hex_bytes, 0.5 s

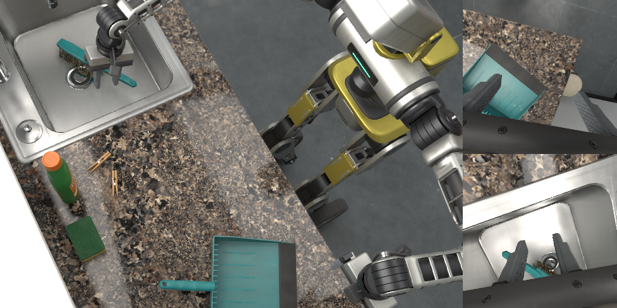R -180 1283 682, -15 96 -24, -90 -23 -38, 39. L 388 1124 136, 0 100 0, 49 0 -87, 110. Camera 2260, 11 93 36, 99 -12 0

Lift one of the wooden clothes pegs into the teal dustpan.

A8E91B8A86B59C7BDAAF9800800800800800800000
